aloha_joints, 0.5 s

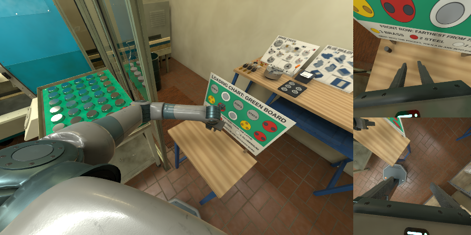R joints 131 75 -95 139 -57 104 -113, 333 -362 484, 0 0 -100, 0 -100 0, 128. L joints 55 20 -77 99 36 -83 64, 643 20 101, 41 -7 -91, -18 -98 0, 38. Torso joints 942. Base. Head 25 50. Camera 126 29 763, 58 27 -77, 42 -91 0
[0.968, 0.354, -1.349, 1.735, 0.623, -1.456, 1.121, 0.29, 2.278, 1.317, -1.661, 2.427, -0.999, 1.813, -1.968, 1.00, 0.942, 0.000, 0.000, 0.000, 0.437, 0.871]

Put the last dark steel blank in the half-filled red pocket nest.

[0.959, 0.345, -1.353, 1.713, 0.607, -1.437, 1.118, 0.29, 2.278, 1.318, -1.661, 2.427, -0.999, 1.812, -1.968, 1.00, 0.942, 0.000, 0.000, 0.000, 0.437, 0.872]
